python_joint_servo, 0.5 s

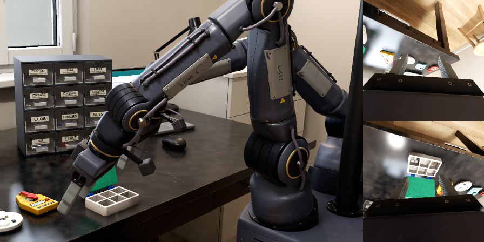R joints -64 68 -3 53 -23 62 51, 393 328 133, 32 13 -94, -34 94 1, 70. L joints 79 -1 15 112 22 30 -58, 284 572 135, 45 23 -87, -45 89 0, 70. Torso joints 401. Camera -430 1077 516, 64 -73 -25, -74 -67 4
right.servo_j([-1.125, 1.192, -0.046, 0.934, -0.396, 1.089, 0.897])
right.gripper.move(0.070)
left.servo_j([1.379, -0.025, 0.255, 1.953, 0.387, 0.518, -1.006])
left.gripper.move(0.070)
torso.move(0.401)

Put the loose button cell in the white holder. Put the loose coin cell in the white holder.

right.servo_j([-1.129, 1.168, -0.046, 0.956, -0.394, 1.097, 0.898])
